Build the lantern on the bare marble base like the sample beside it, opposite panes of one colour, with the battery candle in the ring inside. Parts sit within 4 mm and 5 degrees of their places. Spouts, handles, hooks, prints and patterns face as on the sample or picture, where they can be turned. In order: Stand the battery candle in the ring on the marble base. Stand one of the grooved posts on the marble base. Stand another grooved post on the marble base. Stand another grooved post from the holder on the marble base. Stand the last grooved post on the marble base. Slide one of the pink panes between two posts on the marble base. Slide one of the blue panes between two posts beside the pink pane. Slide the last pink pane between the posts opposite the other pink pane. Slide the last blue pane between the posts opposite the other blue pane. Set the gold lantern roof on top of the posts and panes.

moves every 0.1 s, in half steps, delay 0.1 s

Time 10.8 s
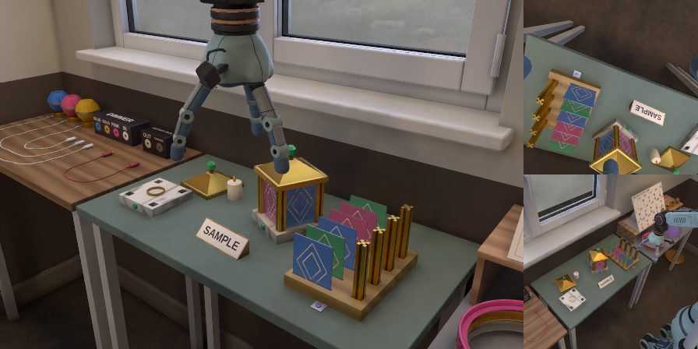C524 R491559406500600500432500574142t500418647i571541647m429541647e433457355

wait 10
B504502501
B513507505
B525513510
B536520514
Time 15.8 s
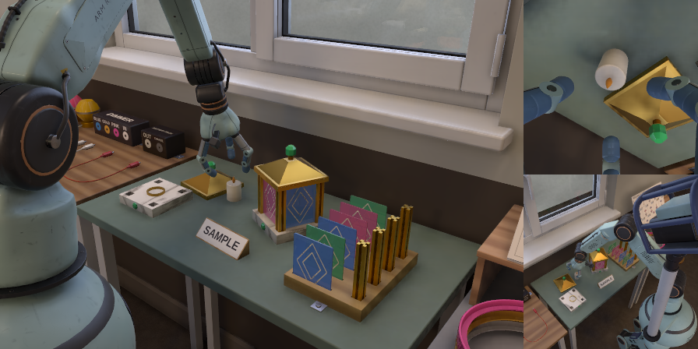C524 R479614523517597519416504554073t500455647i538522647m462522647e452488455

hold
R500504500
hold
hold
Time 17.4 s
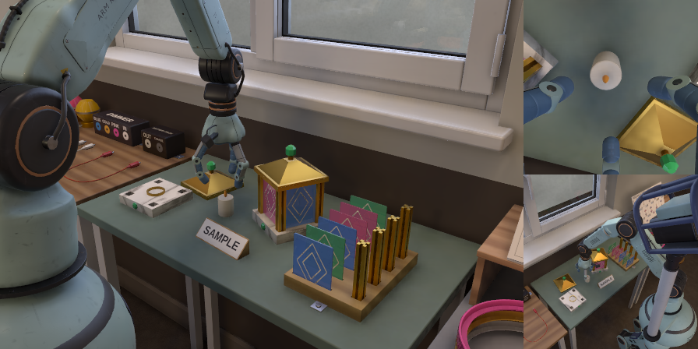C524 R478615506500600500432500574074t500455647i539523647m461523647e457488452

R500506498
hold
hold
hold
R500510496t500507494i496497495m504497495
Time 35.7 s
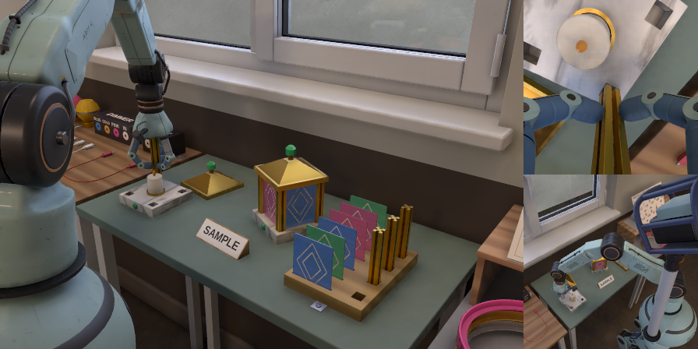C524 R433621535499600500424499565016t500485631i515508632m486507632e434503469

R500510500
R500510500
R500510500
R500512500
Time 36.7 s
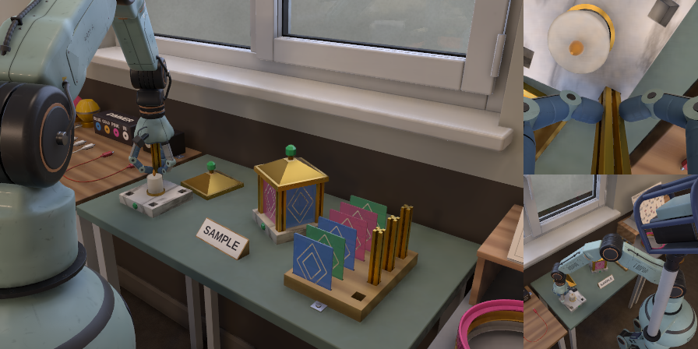C524 R433624536499600501424498565016t500485631i515508632m486507632e434505470

R500516498
R500522498500502500500i489497493
R500524500m512496492
R500522500
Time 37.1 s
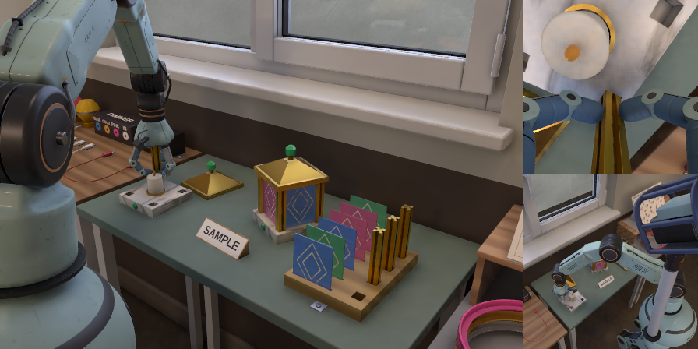C524 R433627536499600501425498566016t500485631i515508631m486507631e434506470

R500520500
R500520498
Rt500506497i489494494m511494493
Ri489494493
Rt500506496
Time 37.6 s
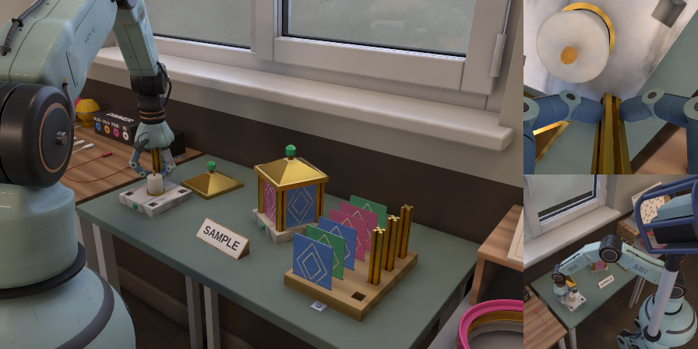C524 R433628536499600502425498566016t500484631i515508631m486507631e434507471

Rt500505498i491495495m509495495
Rt500502499i497498498m503498498
Rt500499500i501501500m499501500
Rt500497500i503502500m497502500
Rt500495500i503503500m497502500
hold
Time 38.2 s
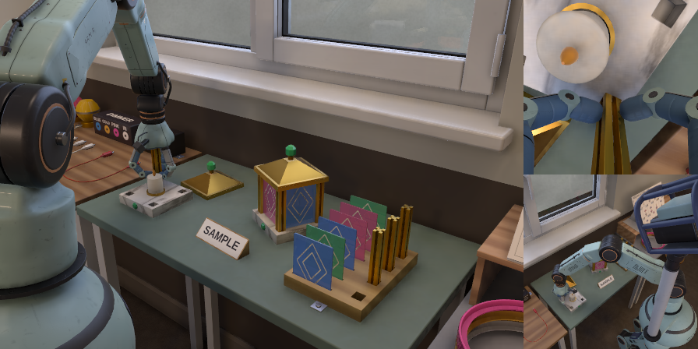C524 R433628536499600502425498566019t500483631i517508631m485508631e434507471

Rt500497501i501501501m497502501
Ri501501501
R500516498t500499501i501501501m498502501
R500506498t500499501
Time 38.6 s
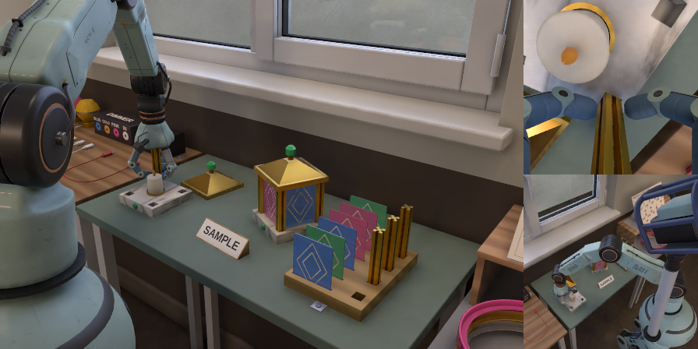C524 R433628536499600502425498566027t500478631i519511632m482510632e434507471

R500488498
R500458500
R500426500
R500410500
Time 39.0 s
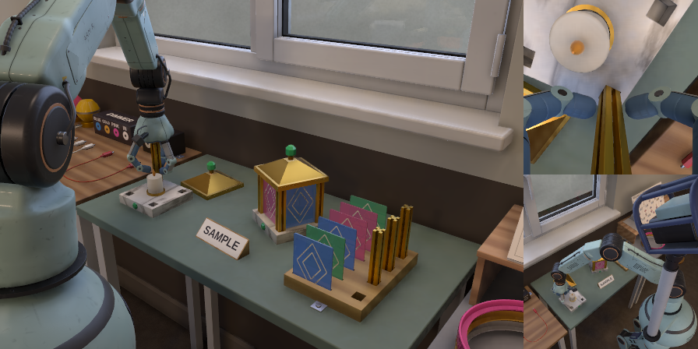C524 R433621536499600501425498566028t500478632i519511632m481511632e434504469

R500412500
R500428500
R504450494
R520466482
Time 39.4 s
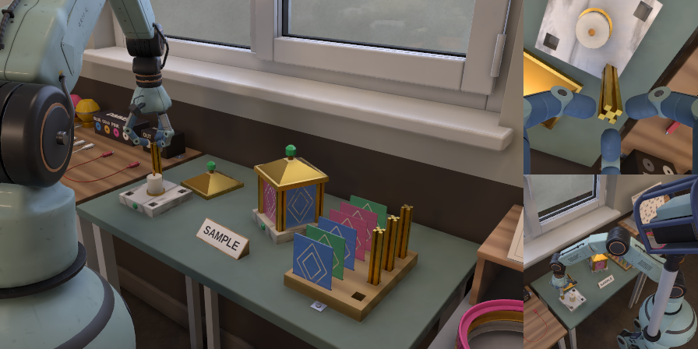C524 R433604536499600501425498566028t500478632i519511632m481511632e434494464

R538474465
R559478447
R573480433
R579486427
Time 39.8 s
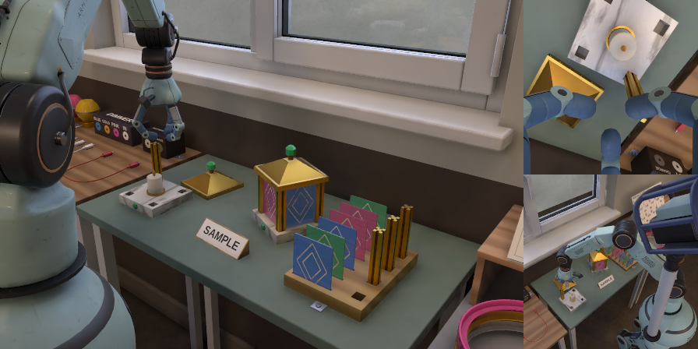C524 R443599527499600501425498566028t500478632i519511632m481511632e438486457

R581488427498498500500
R583490425
R581492425
R583492425
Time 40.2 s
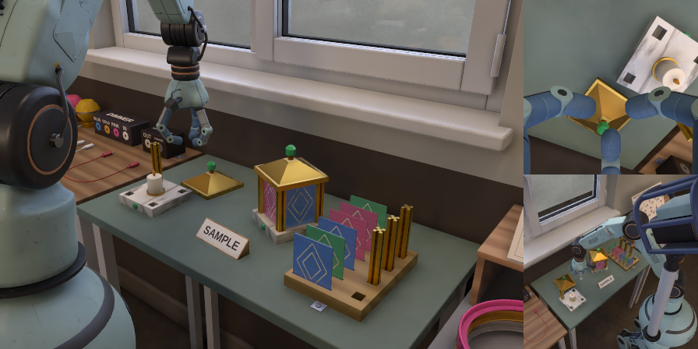C524 R460596510498600501424498565028t500478632i519511632m481511632e445478447

R583492425498500498500
R583494423
R581496425
R581496425
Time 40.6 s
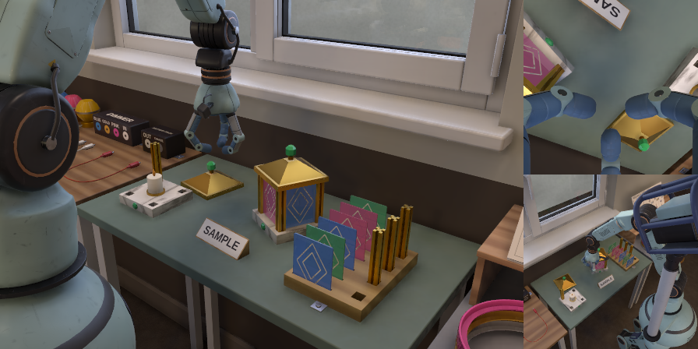C524 R478595494499600501424499565028t500478632i519511632m481511632e452472438

R581498425
R581498425
R579498427
R581498427498498498500
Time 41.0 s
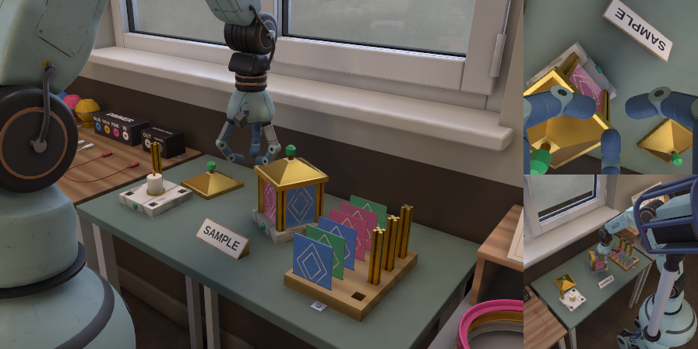C524 R495594477499600501424499565028t500478632i519511632m481511632e459470430

R583500423
R581502425
R581502425
R581502425
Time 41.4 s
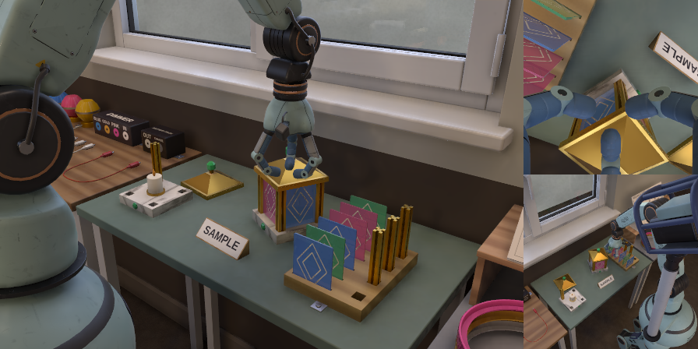C524 R513594461499600500424499565028t500478632i519511632m481511632e465469423

R581504425
R581506425
R581508425
R579510425
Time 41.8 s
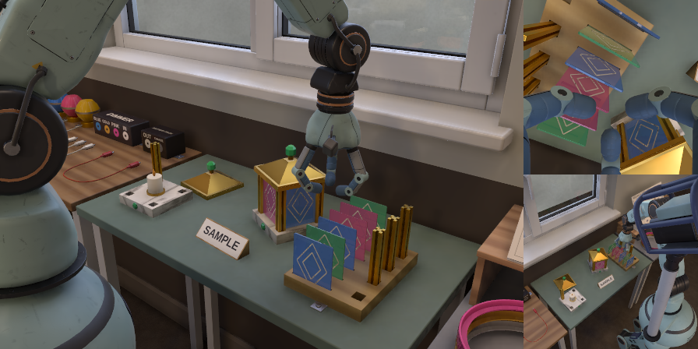C524 R530595444499600500424499565028t500478632i519511632m481511632e474472418

R575512431500498498500
R561516445
R545518459
R526518476
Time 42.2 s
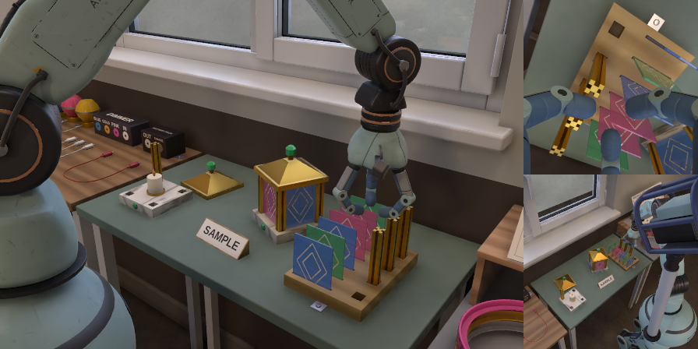C524 R545598431500600501423499564028t500478632i519511632m481511632e483476413

R510514490
R502508498
hold
hold
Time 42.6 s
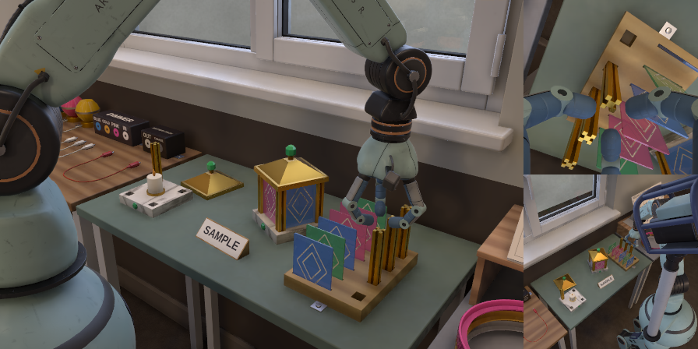C524 R547600428500600500423500564028t500478632i519511632m481511632e486479412

hold
R500512500
R500524502498502500500
R500542502
R502558500
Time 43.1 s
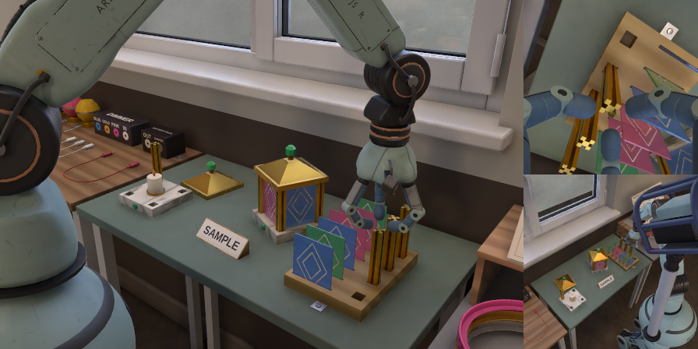C524 R547603429500600500423500564028t500478632i519511632m481511632e487480412

R500570500
R500574500
R500570500
R500556500
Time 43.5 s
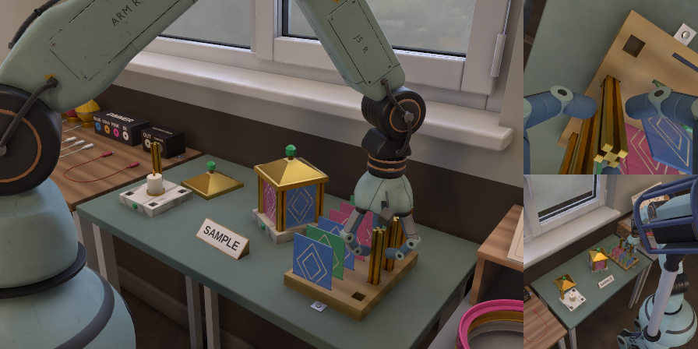C524 R547617429500600499424500564028t500478632i519511632m481511632e494488415

R498538500
R498522500
R500510500
hold
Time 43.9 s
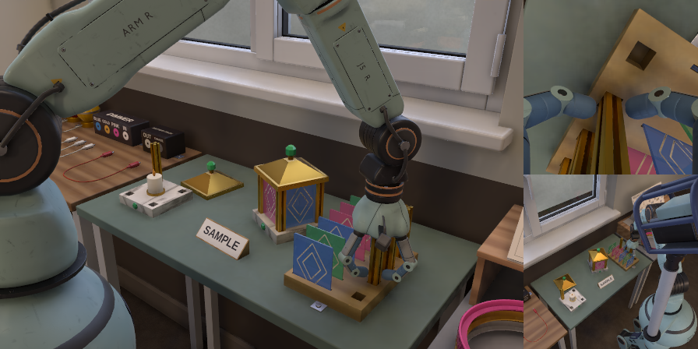C524 R547626429500600499424500564028t500478632i519511632m481511632e498494416

hold
Rt500505500i496498500m504498500
hold
Rt500505500m504498500
Rt500504500i496498500m504498500
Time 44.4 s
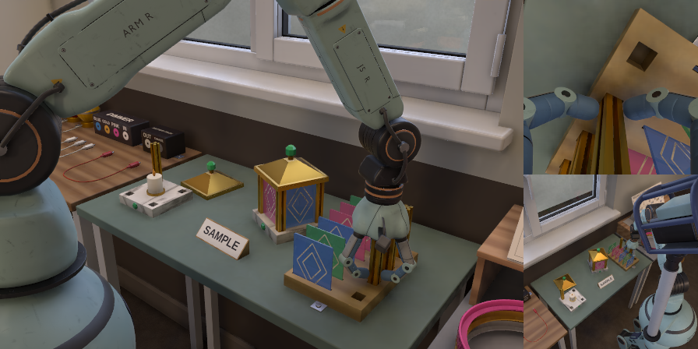C524 R547626429500600499424501564022t500481632i517510632m483510632e498494416

Rt500499500i499499500m501499500
Rt500502498i495497497m506496496
Rt500505496i491495494m509495493
hold
Rt500505497i491495494m510495494
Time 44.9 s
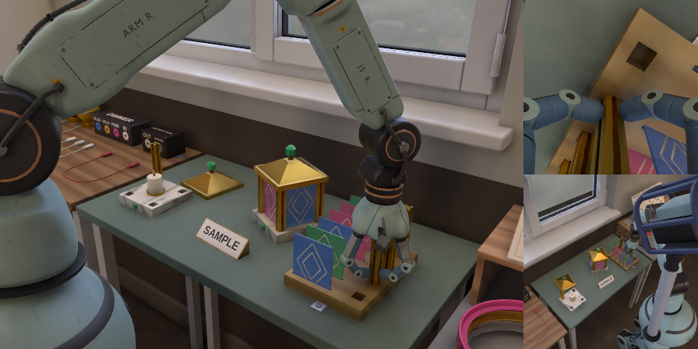C524 R547626429500600499424500564016t500485631i514508632m485508632e498494416

Rt500504498i492496495m509496495
hold
R500500500
Rm508496495
R500498500t500503499i493497496
R500486500m508497496
R500470500
R500444500m507497496
R500420500t500503498
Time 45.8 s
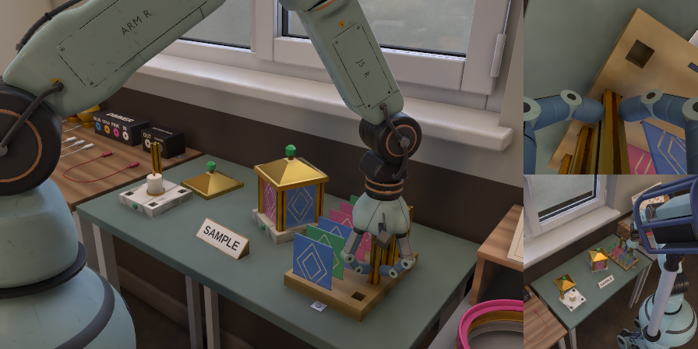C524 R547623429500600499424501564016t500485632i515508632m486508632e496492416

R496404502i492497496m508497495
R488402508t500504497i491497495m509496494
R468410524500500502500
R445426539
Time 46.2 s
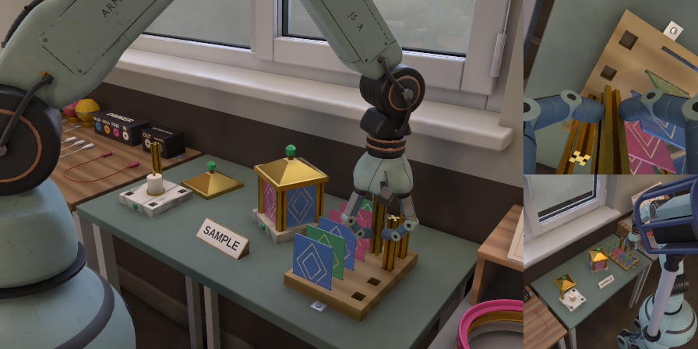C524 R546604429501600499424501565016t500485631i514508632m486508632e487480413

R427446551t500504498
R415462559
R409474563
R411486563
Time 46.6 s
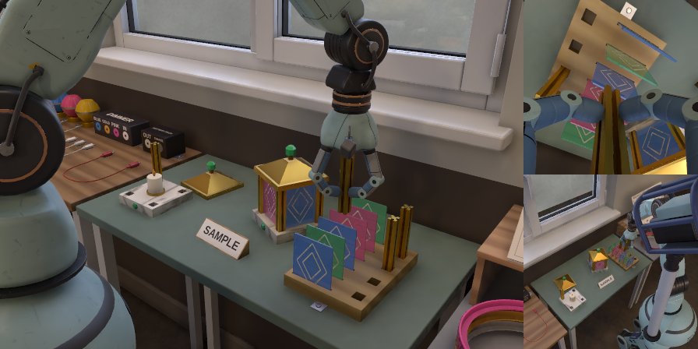C524 R531592440500600499424501565016t500485631i514508632m486508632e473470414

R409492563
R407498565
R407502565
R407506563
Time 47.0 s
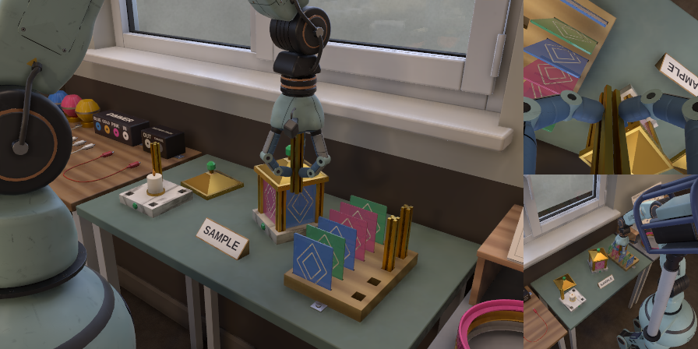C524 R511589454500600499424501564016t500485631i514508632m486508632e462465418

R407508565
R409510563
R407514565t500503498i492497495m509497494
R407516563
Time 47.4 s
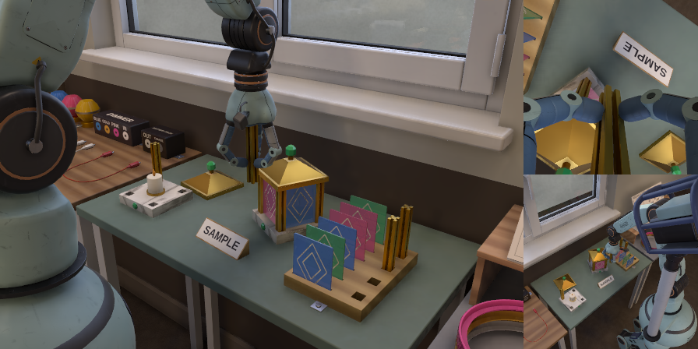C524 R492591468500600499424501565016t500485631i514508632m486508632e455465422

R407518565
R409520563
R407522563500498502500
R409524563
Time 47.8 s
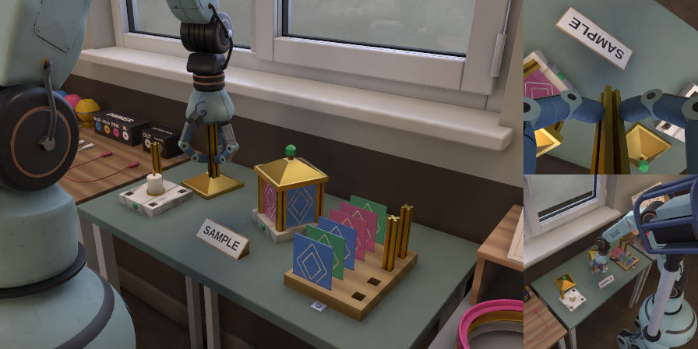C524 R472595481500600499424501564016t500485631i514508632m486508632e449467430

R411526563
R411528561502500500500
R411530561
R411532561
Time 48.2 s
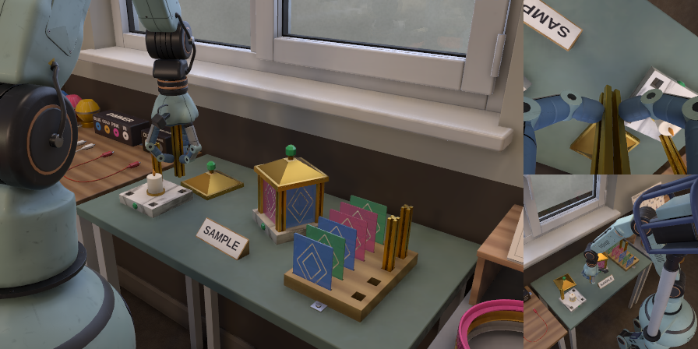C524 R452600495500600499423501564016t500485631i514508632m486508632e443472440

R413536561
R413538559
R417544557
R423548553
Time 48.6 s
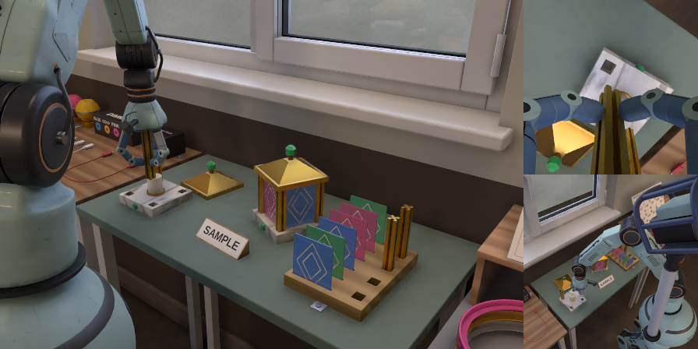C524 R433608508500600499423501564016t500485631i514508632m486508632e435480452

R441546541
R460542527
R478532516
R492520506t500501500i493499497m507498496
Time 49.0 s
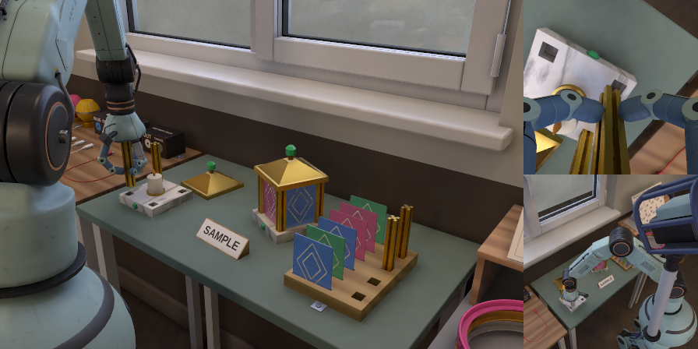C524 R420618517500600499423501564016t500485631i514508632m486508632e428490461

R500508500
hold
R500500500
hold
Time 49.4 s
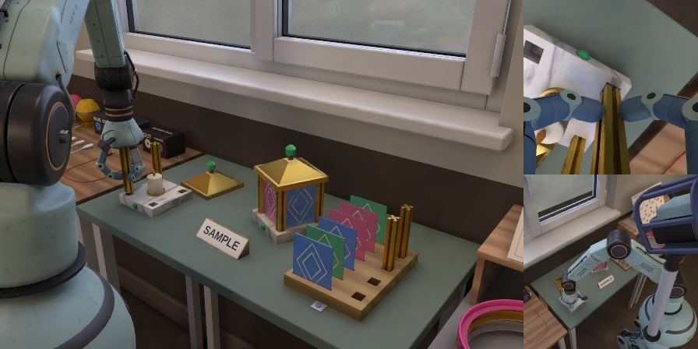C524 R419621518500600500423500564016t500484632i514508632m486508632e427492463

Ri494498496m507499496
R500504500502498500500t500501499
R500508502
R500510502502498500500
R502510500t500502499m507498496
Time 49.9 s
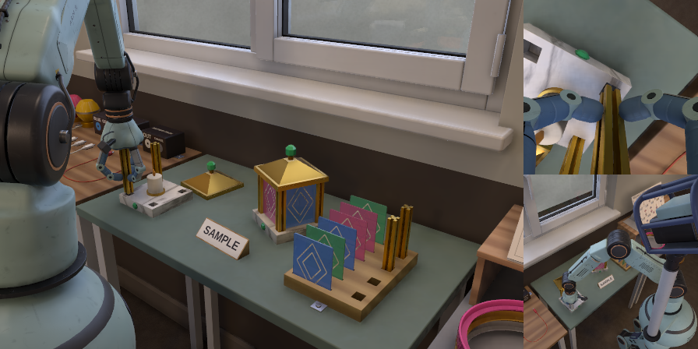C524 R419621518500600501422499563016t500484632i515508632m486508632e427493463

R502510500i493498496
R500510500
R500512500i492498496
R500514500t500503498i491498495m508497495
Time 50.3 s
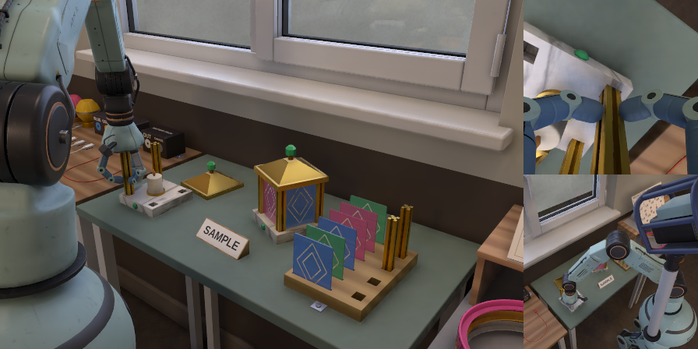C524 R419623518500600501422499563016t500484632i515508632m486508632e427494464

Rt500504498i490497495m509497494
Rm510496494
Rt500505498i489497494
hold
R500508500
R500514500
R500520500500502500500
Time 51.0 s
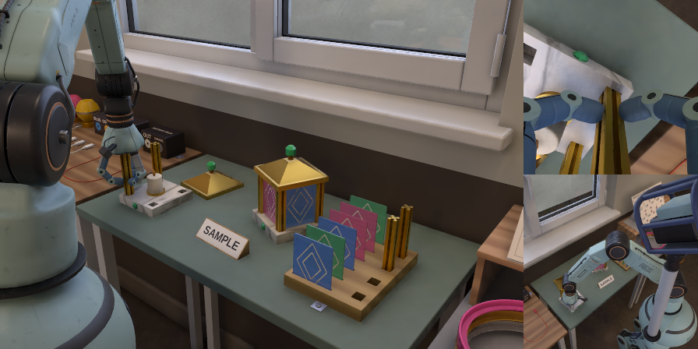C524 R419624518500600501422499563016t500485631i514508632m486508632e427494464

R500524500
R500526500
R500528500
R500526500
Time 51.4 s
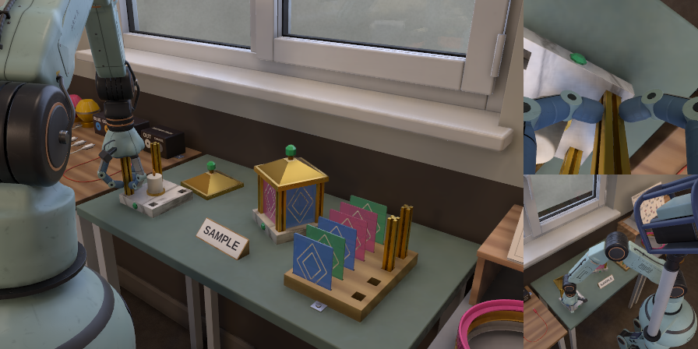C524 R419627518500600501423499563016t500485631i514508631m486508632e427496465

R500522500t500505497i491495495m509495494
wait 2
Rt500503499i495497498m505497498
Rt500501500i499500500m501500500
Rt500498500i502501500m498501500
Rt500496500i503503500m496503500
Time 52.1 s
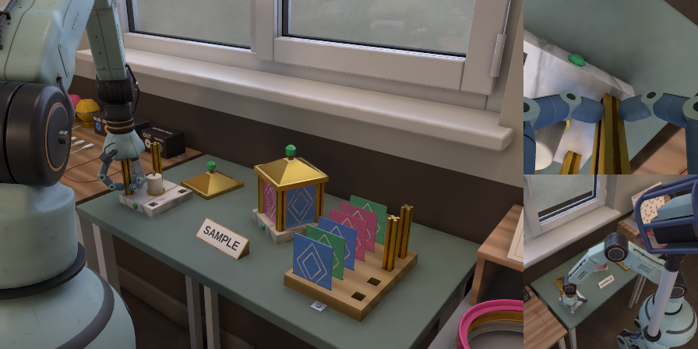C524 R419628519500600502423499563017t500484631i515508632m486507632e427497466

R500520498t500495500i503503500
Rt500497500
Rt500498501m498501501
Rt500498501i501501501m498501501
R500512498
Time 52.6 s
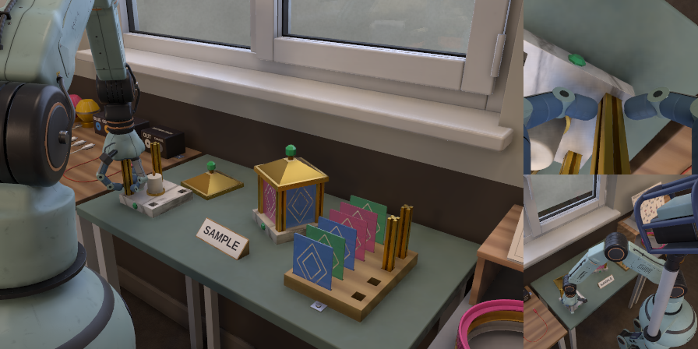C524 R419628519500600502423499563026t500479632i518511632m482510632e427497466

R500500498
R500474500i501500500
R500440500i501500500
R500416498
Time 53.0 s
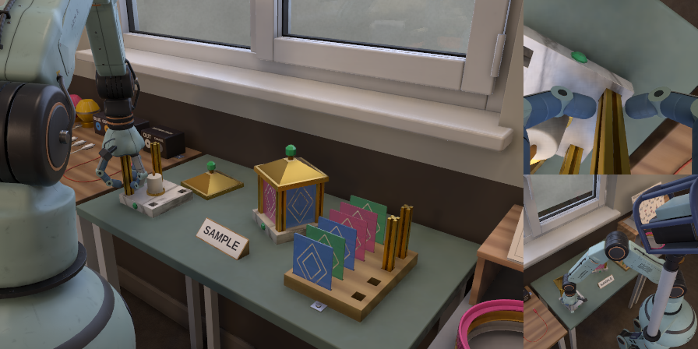C524 R419624519500600501423499563029t500478632i519511632m481511632e427495464

R500406498
R500420498
R502442500
R516460492
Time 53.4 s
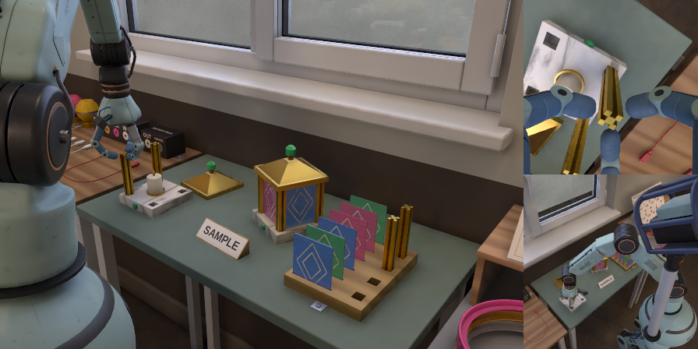C524 R419606518500600502423499563029t500477632i520511632m480511632e427484456

R536472481
R560478467
R581480455
R591482447
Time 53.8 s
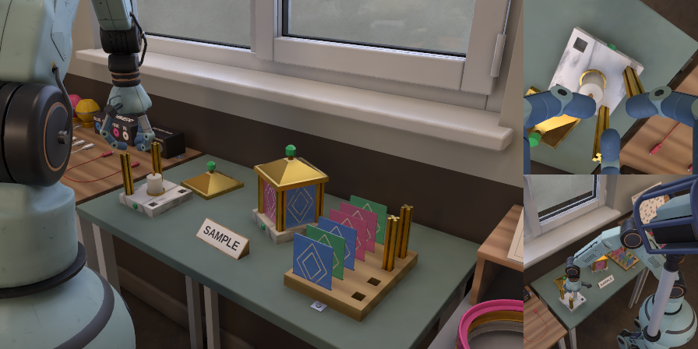C524 R428599513500600502423499563029t500477632i520511632m480511632e431478450

R595486445
R597490447
R599490445
R597492445
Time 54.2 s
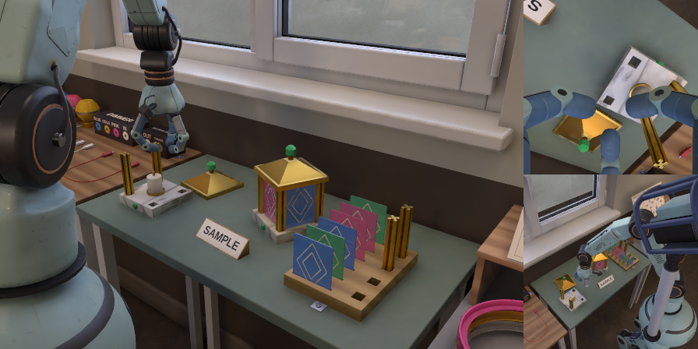C524 R449597501499600502423498563029t500477632i520511632m480511632e440472442

R597494445
R597494445
R599494443
R597496445
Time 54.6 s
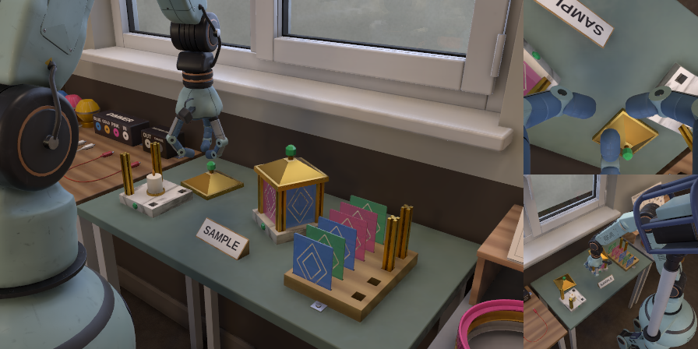C524 R470595489499600502423498563029t500477632i520511632m480511632e448469434

R599498445
R597498445
R597498443
R597498443498502500500
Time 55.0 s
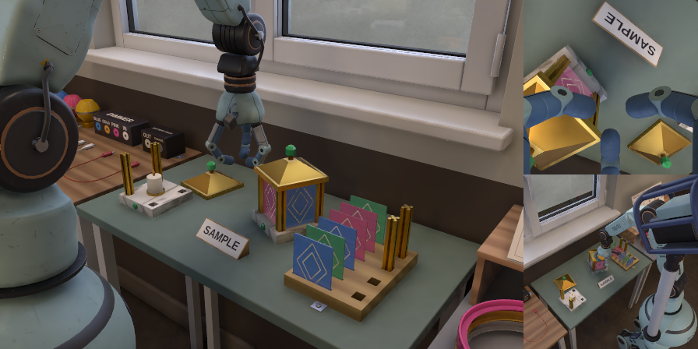C524 R491594477499600502423499563029t500477632i520511632m480511632e456468428

R597500445
R597502445498500498500
R597500445
R597502445
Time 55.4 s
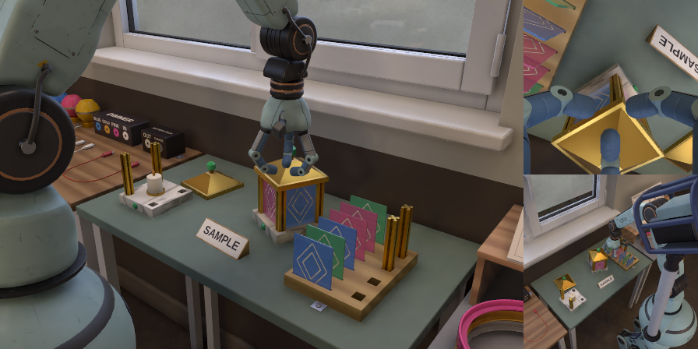C524 R512594464499600501423499564029t500477632i520511632m480511632e465470424

R599504443
R597506445
R597506445
R595508445
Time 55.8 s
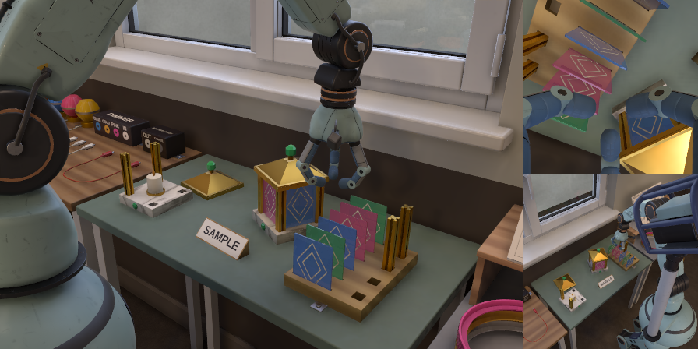C524 R533595452499600501423499564029t500477632i520511632m480511632e475474421

R593512445
R583516453
R564518465
R540518477
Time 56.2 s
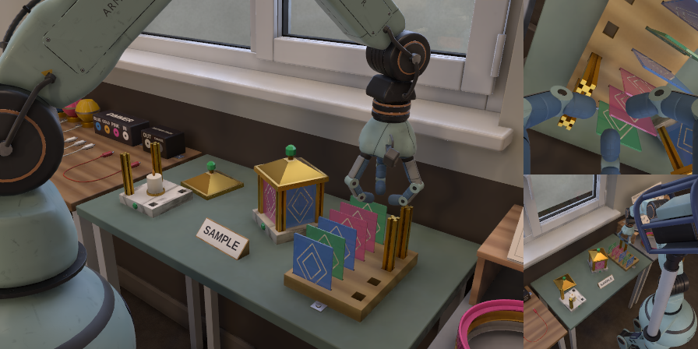C524 R552598441499600500423499564029t500477632i520511632m480511632e487482417

R520516488
R506510498
hold
hold
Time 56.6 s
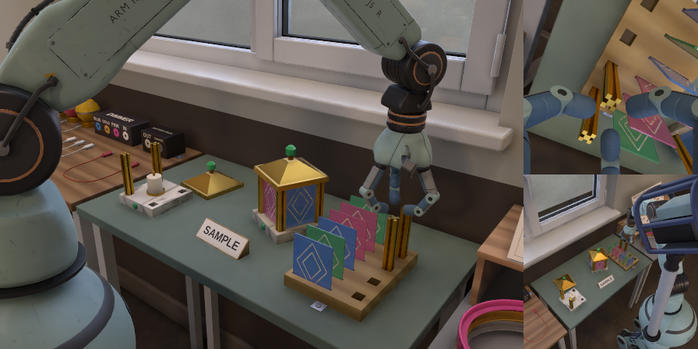C524 R556600439500600500423500564029t500477632i520511632m480511632e491486416

R500500500
hold
R500506500
R500516498498502500500
R500532498
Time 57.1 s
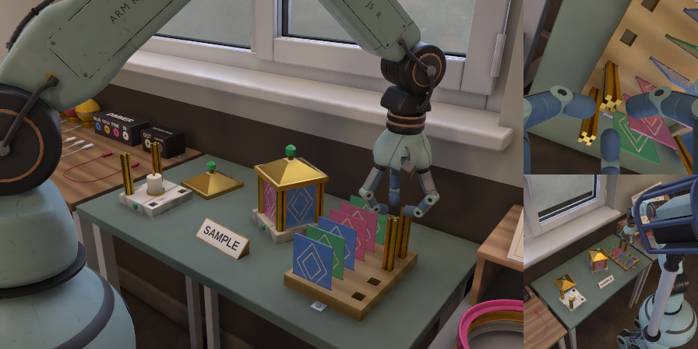C524 R556601439500600500423500564029t500477632i520511632m480511632e491486416

R500550500500502500500
R500566500
R500574500
R500572500
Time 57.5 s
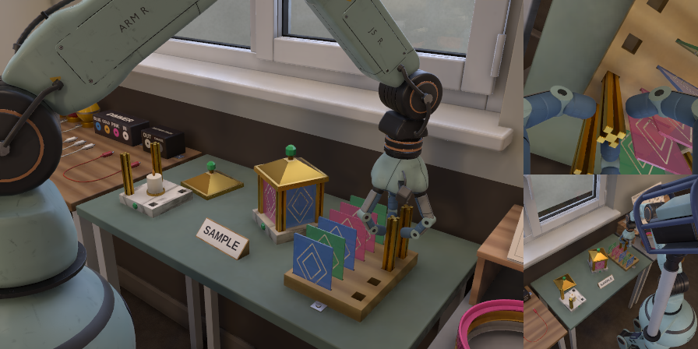C524 R556613439500600500424500565029t500477632i520511632m480511632e495491418

R498562500
R498548500
R500530500
R500514500
